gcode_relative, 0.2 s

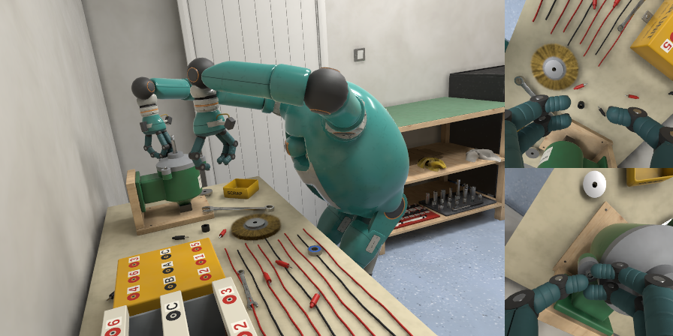R 610 -62 986, -5 8 -99, -66 74 10, 0, tips 0 -9 129, 12 10 132, -12 1 127. L 488 276 1019, 1 0 -100, 86 51 1, 38, tips 0 28 129, 12 -27 130, -12 -27 130. Base. Camera 630 1171 1282, -25 -92 -29, -95 29 -12

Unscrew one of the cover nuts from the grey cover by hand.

T1 G91 G1 X-1.6 Y1.8 Z0.0 A0.7 B-1.9 C23.6 S0.0
T1 M100 (index) 0.0 -1.7 -0.2
T1 M100 (middle) 0.0 -1.4 -0.1
